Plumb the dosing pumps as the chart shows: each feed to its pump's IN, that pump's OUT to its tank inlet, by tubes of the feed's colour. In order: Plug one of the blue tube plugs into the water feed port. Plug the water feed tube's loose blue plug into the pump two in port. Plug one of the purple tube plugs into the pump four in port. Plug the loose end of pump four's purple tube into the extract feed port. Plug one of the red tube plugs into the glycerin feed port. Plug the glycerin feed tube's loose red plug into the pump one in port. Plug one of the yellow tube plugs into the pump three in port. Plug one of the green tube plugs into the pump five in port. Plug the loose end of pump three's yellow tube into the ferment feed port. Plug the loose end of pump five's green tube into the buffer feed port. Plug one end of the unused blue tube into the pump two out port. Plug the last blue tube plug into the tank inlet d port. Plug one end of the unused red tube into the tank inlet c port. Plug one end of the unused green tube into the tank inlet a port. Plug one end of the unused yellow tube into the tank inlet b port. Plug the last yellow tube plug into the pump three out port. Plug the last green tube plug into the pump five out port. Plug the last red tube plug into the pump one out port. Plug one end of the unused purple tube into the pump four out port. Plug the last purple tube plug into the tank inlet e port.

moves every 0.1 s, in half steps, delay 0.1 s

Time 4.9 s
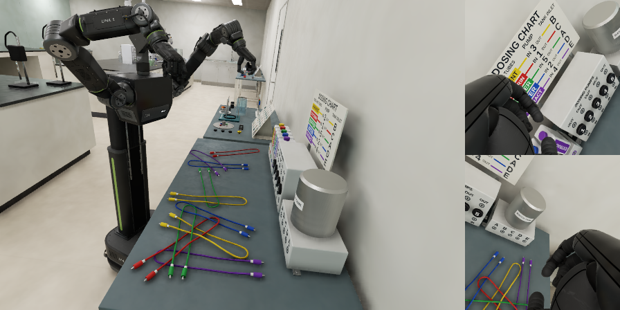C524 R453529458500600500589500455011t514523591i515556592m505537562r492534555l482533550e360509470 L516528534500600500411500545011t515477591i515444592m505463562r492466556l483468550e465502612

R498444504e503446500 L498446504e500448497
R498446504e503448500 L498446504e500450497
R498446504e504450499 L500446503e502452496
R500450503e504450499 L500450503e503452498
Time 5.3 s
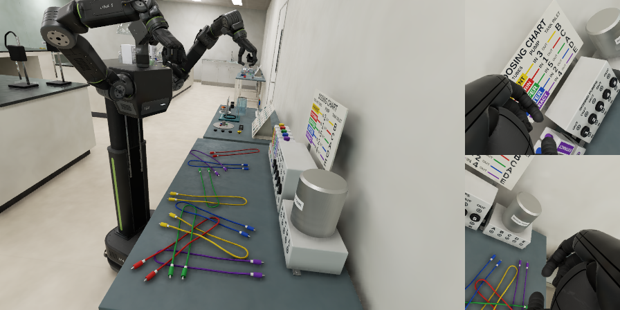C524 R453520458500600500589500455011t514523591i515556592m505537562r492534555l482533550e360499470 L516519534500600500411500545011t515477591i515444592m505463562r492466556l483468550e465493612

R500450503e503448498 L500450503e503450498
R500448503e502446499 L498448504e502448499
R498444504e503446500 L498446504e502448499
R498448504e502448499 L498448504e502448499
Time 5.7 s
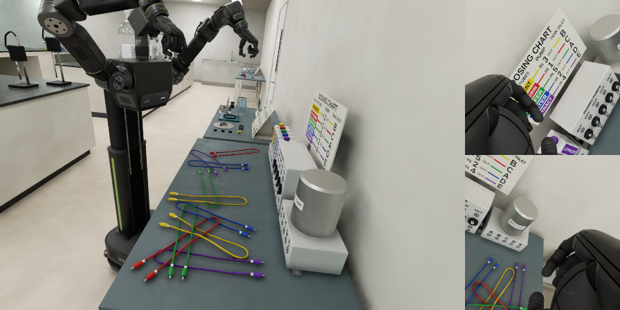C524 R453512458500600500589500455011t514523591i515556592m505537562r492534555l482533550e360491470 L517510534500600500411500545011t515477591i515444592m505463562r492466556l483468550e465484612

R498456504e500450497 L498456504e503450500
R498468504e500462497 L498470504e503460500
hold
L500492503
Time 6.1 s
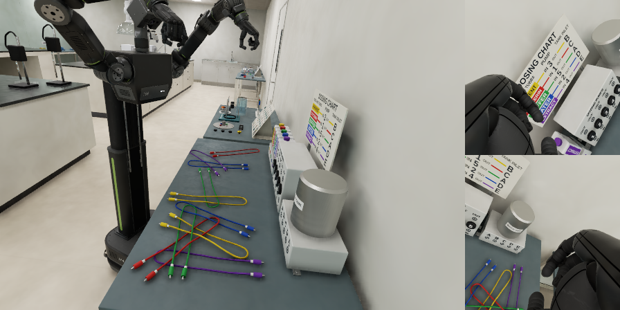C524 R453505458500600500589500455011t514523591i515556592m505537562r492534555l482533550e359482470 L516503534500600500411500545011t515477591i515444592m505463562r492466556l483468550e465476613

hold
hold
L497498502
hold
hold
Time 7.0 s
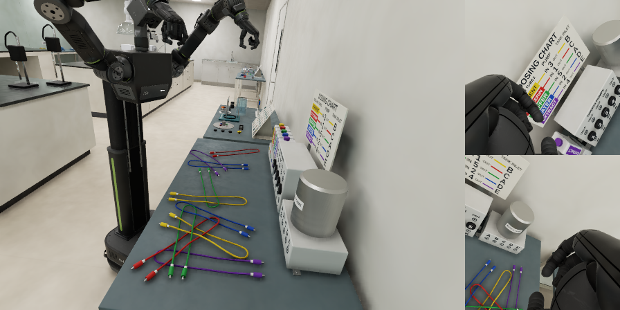C524 R454504458500600500589500455011t514523591i515556592m505537562r492534555l482533550e360481468 L517503534500600500411500545011t515477591i515444592m505463562r492466556l483468550e465475612

B525473520
B530467525
B535462528
L497498500 B539458531
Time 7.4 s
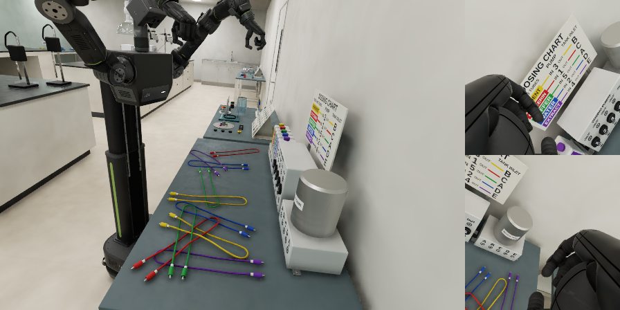C524 R466504448500600500592500461011t514523591i515556592m505537562r492534555l482533550e372481453 L524503527500600500408500539011t515477591i515444592m505463562r492466556l483468550e468475602

B542455534
B545452536
B547451537
B547451538
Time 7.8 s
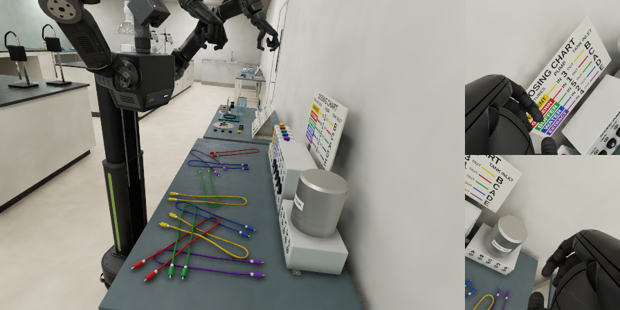C524 R486504431500600500595500470011t514523591i515556592m505537562r492534555l482533550e392481427 L536503517500600500405500530011t515477591i515444592m505463562r492466556l483468550e473475585

B546451538
B545452536
R495496506 B543455534
B539458532
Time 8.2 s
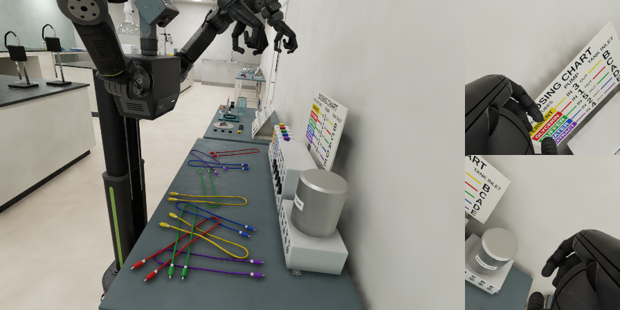C524 R512505416500600500598500481011t514523591i515556592m505537562r492534555l482533550e418481401 L552503506500600500402500519011t515477591i515444592m505463562r492466556l483468550e480475568

B535462529
B530467525
B525473520
B519479515
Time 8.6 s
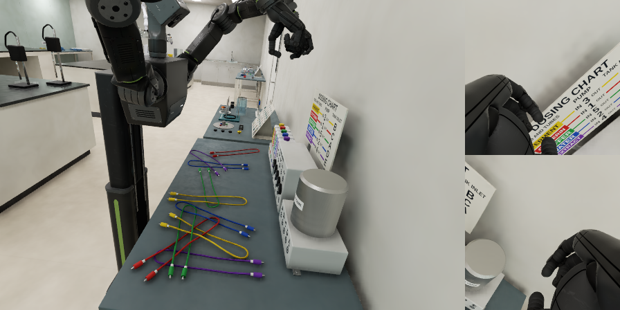C524 R533505406500600500600500490011t514523591i515556592m505537562r492534555l482533550e440481384 L564503500500600500400500510011t515477591i515444592m505463562r492466556l483468550e487474556

B513486510
B506493506
hold
hold
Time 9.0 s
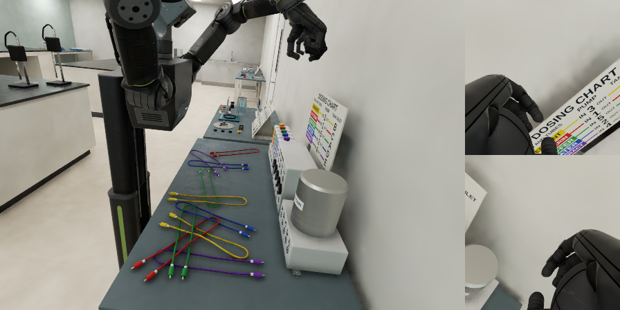C524 R541505403500600500600500494011t514523591i515556592m505537562r492534555l482533550e449481377 L569503497499600500400499506011t515477591i515444592m505463562r492466556l483468550e490474551

hold
hold
hold
R491518501502502503500 L478498501500504500500
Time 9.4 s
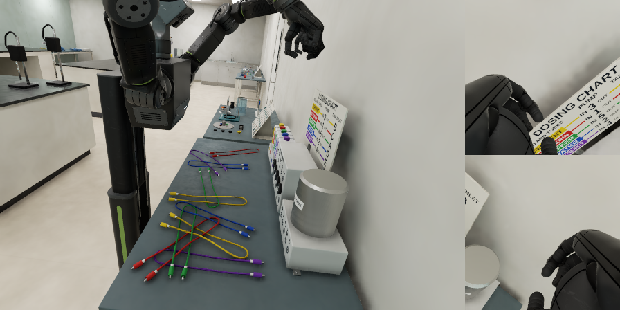C524 R540504404500600500600500494011t514523591i515556592m505537562r492534555l482533550e450481377 L568502499500600500400500506011t515477591i515444592m505463562r492466556l483468550e490475550

R476536507507504507500 L446492507500508500500
R459552515514508517500 L406486513500516500500
R451562518522512524500e491514484 L378484515500522500500e440484567
R453566514528516529500e491508491 L367484514500528500500e435488574
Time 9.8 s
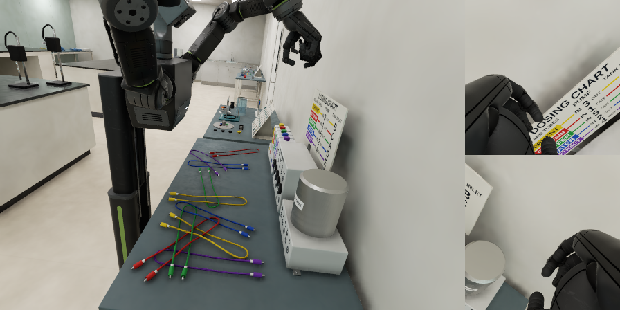C524 R538510404496600504600504492011t514523591i515556592m505537562r492534555l482533550e448483375 L562502498500600500401500511011t515477591i515444592m505463562r492466556l483468550e486473556

R459566512530518532500 L364486513500528500500e433494572
R463564509532518531500 L366486512500526503500e437500567
R465562510531520530500 L372486513500520503500e440504560
R463560509531522530500 L388488511500514503500e446504546
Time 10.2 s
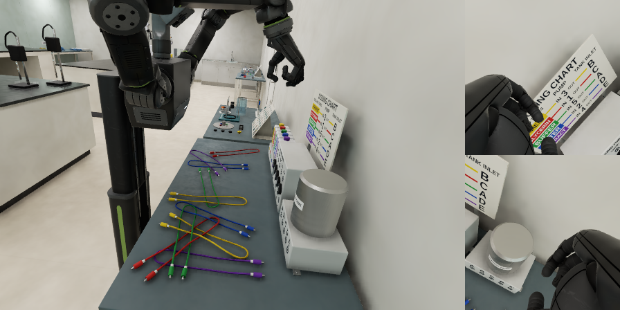C524 R530521407480595522596524484011t514523591i515556592m505537562r492534555l482533550e447485373 L539499501501600500403501526011t515477591i515444592m505463562r492466556l483468550e474471568

R463558509530522528500 L411490509
R463554509530522528500 L443492506
R464554508530524528500 L471496504
R467554509529526526500
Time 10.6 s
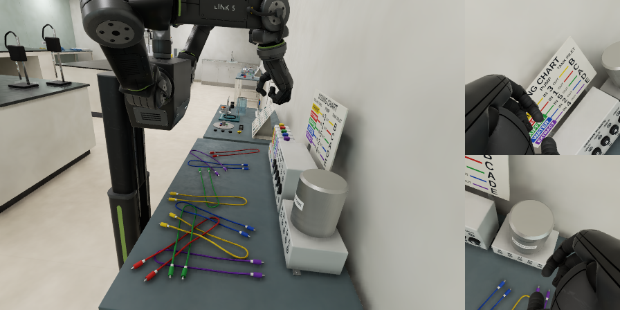C524 R523531409469585542588543478011t514523591i515556592m505537562r492534555l482533550e446491368 L523498502501600500405501532011t515477591i515444592m505463562r492466556l483468550e466472575

R467554509530526525500 L498500501
R465554510529526524500
R463554509529528524500
R461554511527528525500
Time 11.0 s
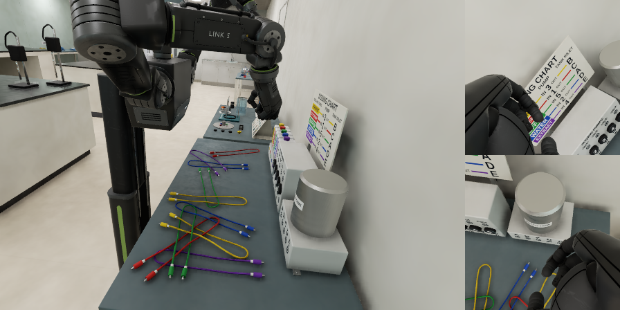C524 R518540411465571561576560475011t514523591i515556592m505537562r492534555l482533550e444499363 L523498502500600500405500532011t515477591i515444592m505463562r492466556l483468550e466472575

R461556511527530525500
R461558511527530525500e473566475
R462558512526530523500e468564479
R460560513526530523500e462542488
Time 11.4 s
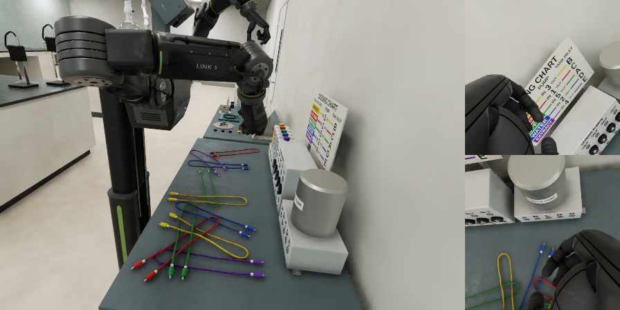C524 R512549413468554578562574474011t514523591i515556592m505537562r492534555l482533550e439510358 L522498502500600500405500532011t515477591i515444592m505463562r492466556l483468550e466472575

R460560513525530521500e458518496
R462556512521528519500e462500502
R465550510516524516500
R470540509510516510500
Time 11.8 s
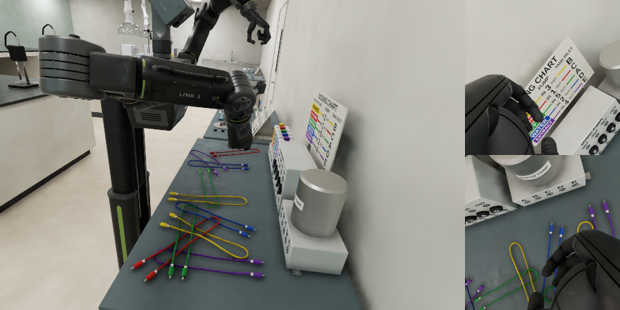C524 R506559415478537590547585477011t514523591i515556592m505537562r492534555l482533550e432515357 L522498502500600500405500532011t515477591i515444592m505463562r492466556l483468550e466472575

R476532507
R486520505501502502500
hold
hold
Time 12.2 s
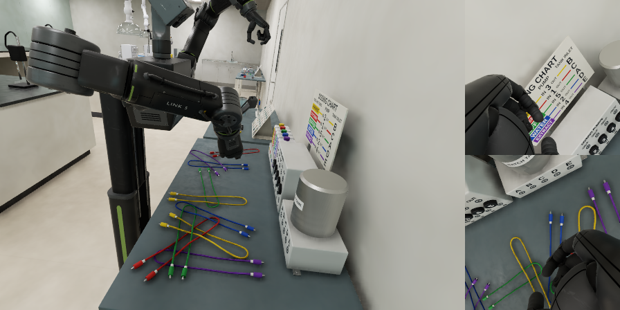C524 R502565416482532593541588478011t514523591i515556592m505537562r492534555l482533550e429513358 L522498502500600500405500532011t515477591i515444592m505463562r492466556l483468550e466472575

hold
R497498502
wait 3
L498500501
L500504497500502500500
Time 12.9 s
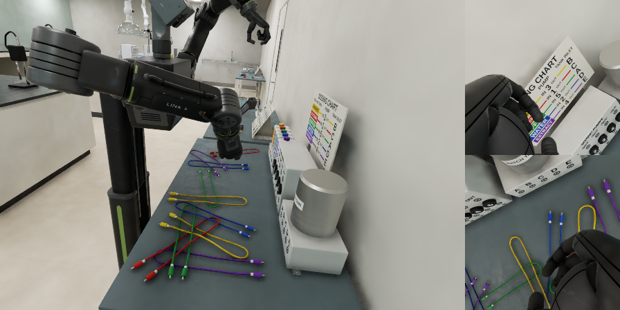C524 R502566416482532593541588478011t514523591i515556592m505537562r492534555l482533550e429513358 L522498502500600500405500532011t515477591i515444592m505463562r492466556l483468550e466472575

L503508490499506498500
L506512481499508498500e527506496
L510516473499512498500e540510494
L513520464498514497500e550516491
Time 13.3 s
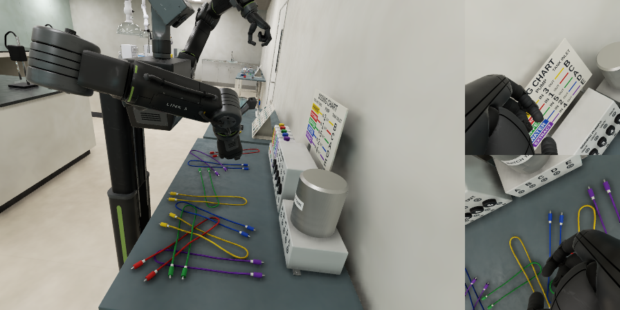C524 R502566416482532593541588478011t514523591i515556592m505537562r492534555l482533550e429513358 L523499499500600500406500535011t515477591i515444592m505463562r492466556l483468550e468472574

L516526454495518496500e557520491
L516528447492522496500e563528489
L514530441490524497500e572534488
L514532434486526498500e578544489
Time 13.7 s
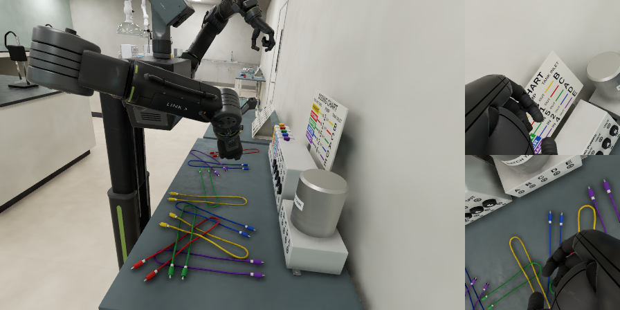C524 R502566416482532593541588478011t514523591i515556592m505537562r492534555l482533550e429512358 L527504491502600497411503545011t515477591i515444592m505463562r492466556l483468550e477475573

R497498502 L513532429480528497500e584554487
L511532426476530497500e587566487
L508528425470530496500e590578488
L505522425464530498500e590590488
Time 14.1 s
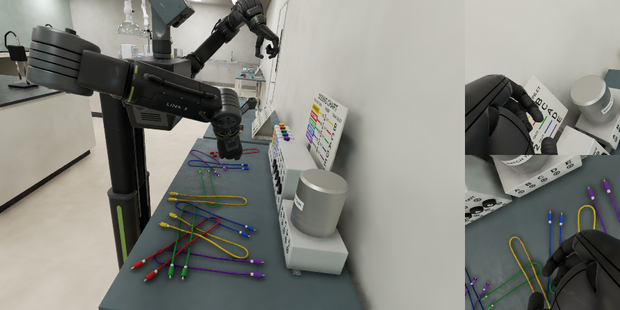C524 R502566416482532593541588478011t514523591i515556592m505537562r492534555l482533550e429512358 L529509478502599486420510559011t515477591i515444592m505463562r492466556l483468550e491484570

L506514429457528499500e585602488
L508506435451524500500e580616488
L513498446445520502500e572630491
L521490461439516504500e563644489
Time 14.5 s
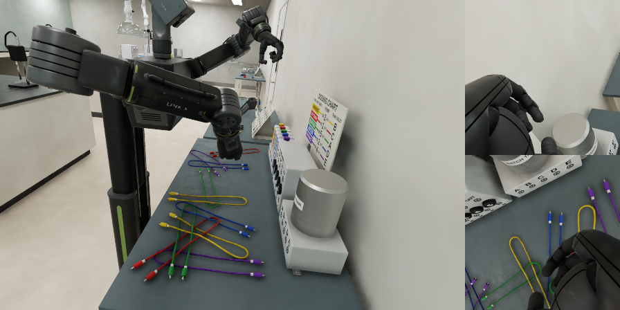C524 R502566416482532593541588478011t514523591i515556592m505537562r492534555l482533550e429512358 L531511464499593463430526566011t515477591i515444592m505463562r492466556l483468550e506500568

L531484478435508505500e552656490
L537488493432500512500e537668491
Re502502499 L538500505429490524500e522674487
L538512515428484537500e504680488
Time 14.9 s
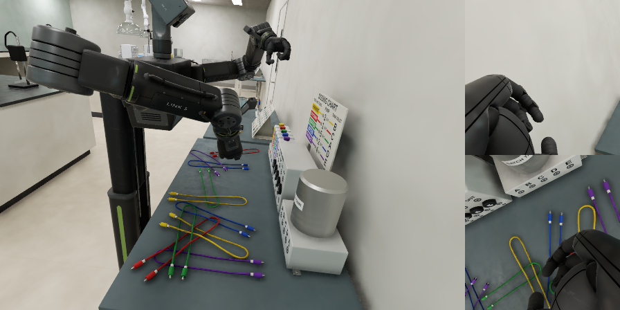C524 R502566416482532593541588478011t514523591i515556592m505537562r492534555l482533550e429512358 L536509459493572431431546556011t515477591i515444592m505463562r492466556l483468550e515525566

L542520531424478545500e484684482
L549526551422472553500e464684481
L547538560418470568500e446684472
L543554560412472590500e428680458
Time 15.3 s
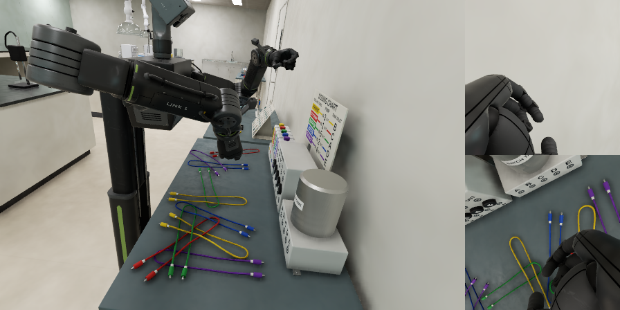C524 R502566416482532593541588478011t514523591i515556592m505537562r492534555l482533550e429512358 L544511463490533406413543525011t515477591i515444592m505463562r492466556l483468550e514555563

L541568564403474606500e410676446
L540582577396472613500e390666438
L542596597391470612500e373650438
L540610619389464609500e355632438
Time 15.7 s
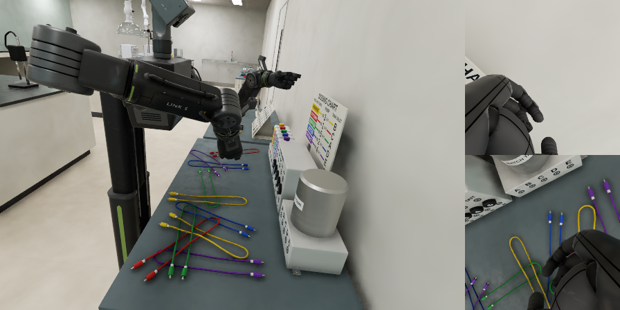C524 R502566416482532593541588478011t514523591i515556592m505537562r492534555l482533550e429512358 L552521475504474404401490499011t515477591i515444592m505463562r492466556l483468550e500585556

L533626639388458602500e344612439
L520650645396450596500e334592436
L506698626427442591500e330572420
L492756606489434589500e331550411
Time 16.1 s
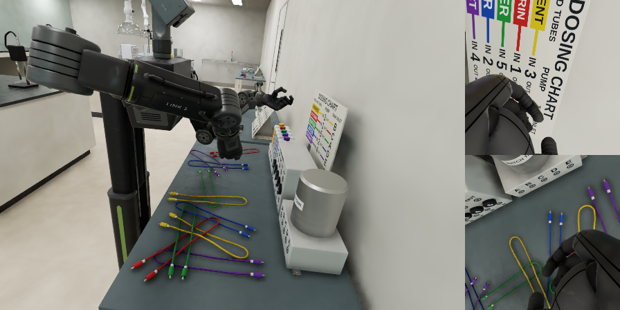C524 R502566416482532593541588478011t514523591i515556592m505537562r492534555l482533550e429512358 L559542499552439440425434501011t515477591i515444592m505463562r492466556l483468550e475605547

L476782611562438581500e350528430
L458768628614454574500e378512464
L440734643633474570500e404502490
L424700648629488570500e421498502
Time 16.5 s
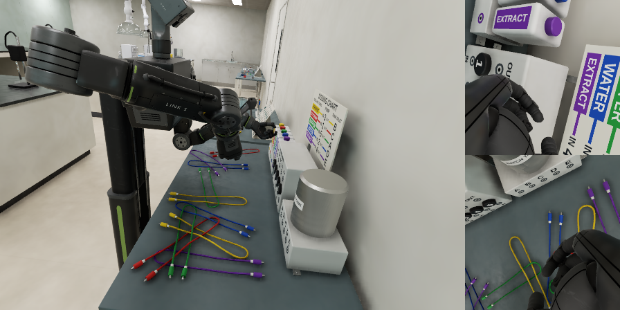C524 R502566416482532593541588478011t514523591i515556592m505537562r492534555l482533550e429512358 L557589519588489454466418454011t515477591i515444592m505463562r492466556l483468550e448612536

L410670643615496572500e432496504
L400642632602502575500e440494506
L397616618588504572500e447492506
L399592604575506567500e455492505
